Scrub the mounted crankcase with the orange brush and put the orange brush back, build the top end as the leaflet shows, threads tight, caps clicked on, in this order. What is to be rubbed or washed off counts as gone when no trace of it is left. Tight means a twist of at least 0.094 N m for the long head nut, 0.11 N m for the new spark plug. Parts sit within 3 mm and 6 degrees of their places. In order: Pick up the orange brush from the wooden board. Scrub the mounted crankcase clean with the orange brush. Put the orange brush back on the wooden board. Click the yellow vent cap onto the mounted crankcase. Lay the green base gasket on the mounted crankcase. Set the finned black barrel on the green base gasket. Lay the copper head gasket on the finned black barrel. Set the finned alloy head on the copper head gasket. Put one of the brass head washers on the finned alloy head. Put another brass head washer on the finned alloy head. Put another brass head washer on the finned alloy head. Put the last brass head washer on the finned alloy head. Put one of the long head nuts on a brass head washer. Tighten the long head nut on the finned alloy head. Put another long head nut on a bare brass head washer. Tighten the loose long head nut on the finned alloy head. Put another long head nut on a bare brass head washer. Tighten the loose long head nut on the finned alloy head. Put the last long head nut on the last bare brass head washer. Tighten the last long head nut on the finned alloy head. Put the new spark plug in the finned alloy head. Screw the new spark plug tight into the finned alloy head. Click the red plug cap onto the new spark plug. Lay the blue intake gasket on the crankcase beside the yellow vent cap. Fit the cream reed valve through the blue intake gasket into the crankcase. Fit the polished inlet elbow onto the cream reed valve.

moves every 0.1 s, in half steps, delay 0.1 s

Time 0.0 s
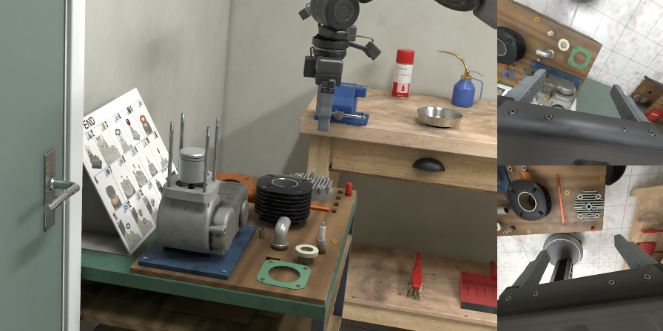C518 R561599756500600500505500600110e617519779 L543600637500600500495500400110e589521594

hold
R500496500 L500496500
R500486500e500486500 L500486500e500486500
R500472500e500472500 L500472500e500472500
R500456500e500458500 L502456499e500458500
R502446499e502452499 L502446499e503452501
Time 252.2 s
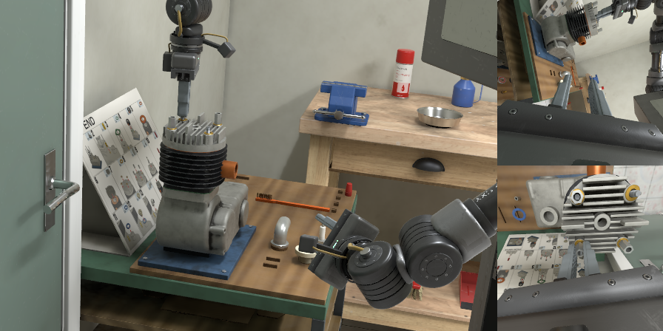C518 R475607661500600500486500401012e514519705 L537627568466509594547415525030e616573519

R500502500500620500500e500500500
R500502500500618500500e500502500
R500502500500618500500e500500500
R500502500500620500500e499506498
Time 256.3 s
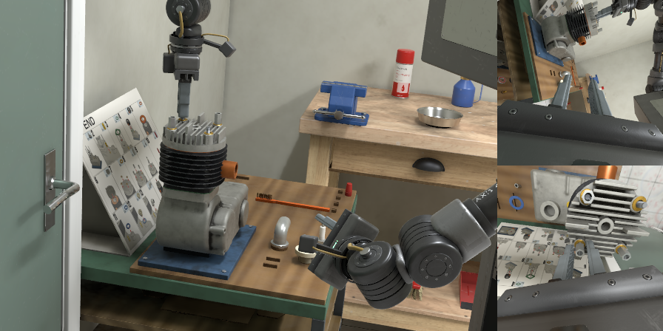C518 R475607661500600500524500403022e515514704 L537627568466509594547415525030e616573519

R501500502500380500500e501496502
R500498500500380500500e500500500
R500500500500380500500e499504503
R500500500500378500500e499502503
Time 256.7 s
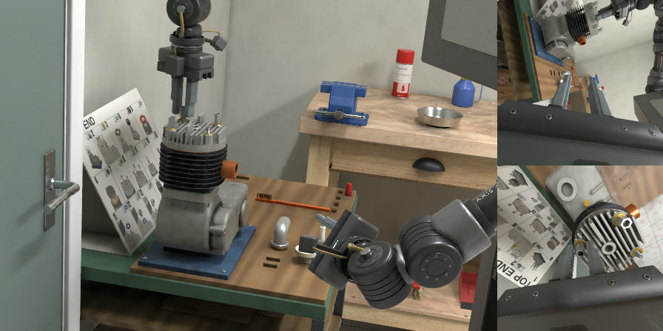C518 R475607661500600500591500458022e515514704 L537627568466509594547415525030e616573519

R500500500500378500500e500500504
R500500500500382500500e500500500
R500500500500388500500
R500498500500424500500
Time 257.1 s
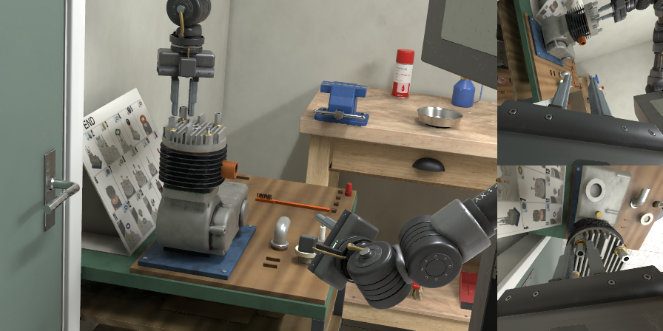C518 R475607662500600500596500527022e514514704 L537627568466509594547415525030e616573519

R502498499500466500500
hold
R500500500500500500478
hold
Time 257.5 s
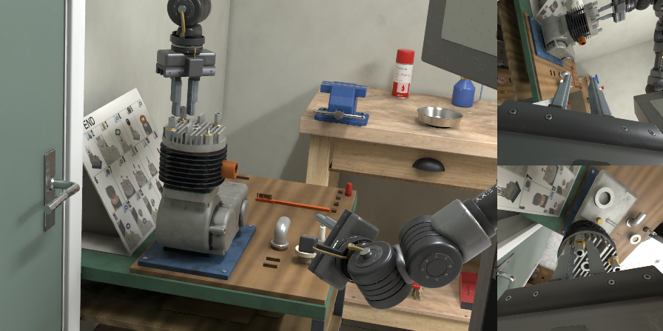C518 R475607661500600500587500549017e515513703 L537627568466509594547415525030e616573519

hold
hold
R500500500500506500500
R500500500500542500500
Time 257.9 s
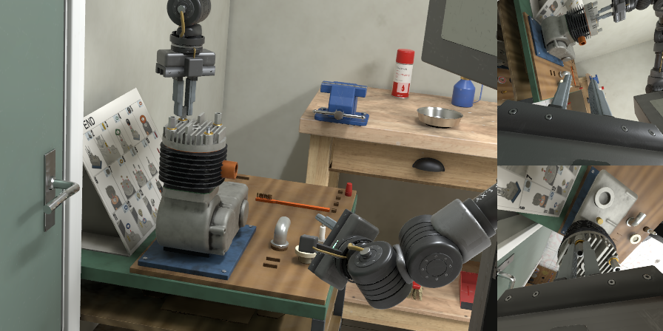C518 R475607661500600500588500548012e515513703 L537627568466509594547415525030e616573519

R500500500500584500500
R500500500500610500500
R500500500500616500500
R501500502500616500500
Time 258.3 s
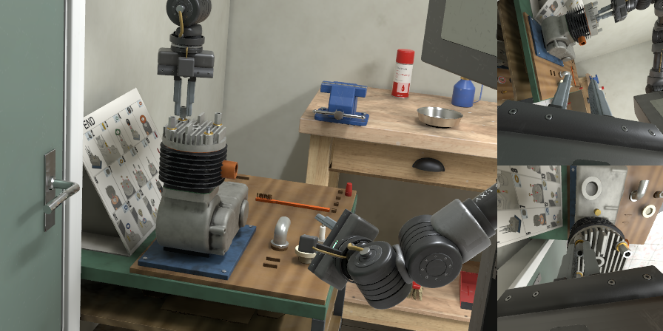C518 R475607661500600500599500487012e514517705 L537627568466509594547415525030e616573519

R501500502500616500500
R501500502500616500500e498514505
R501500502500616500500e500502500
R501500502500616500500e501494502
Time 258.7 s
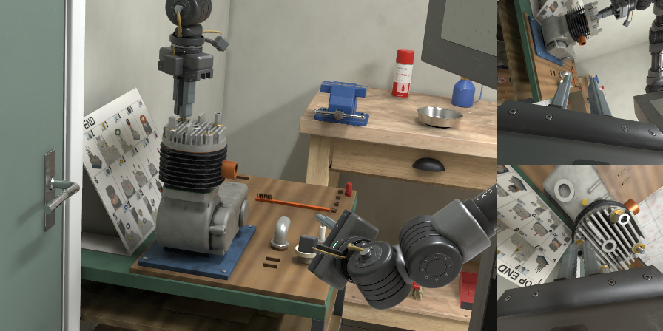C518 R475607661500600500569500428012e513520705 L537627568466509594547415525030e616573519

R501500502500616500500e501494502
R500500500500616500500e500500500
R500500500500616500500e500500500
R500500500500616500500
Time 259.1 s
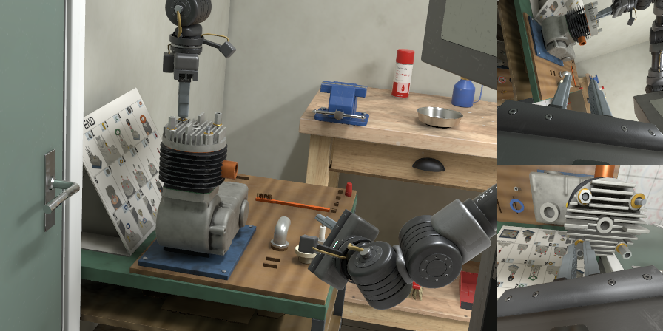C518 R475607661500600500499500400012e514519705 L537627568466509594547415525030e616573519

R500500500500616500500e500500500
R500500500500616500500e501496502
R500500500500616500500e501494502
R500500500500614500500e500500500
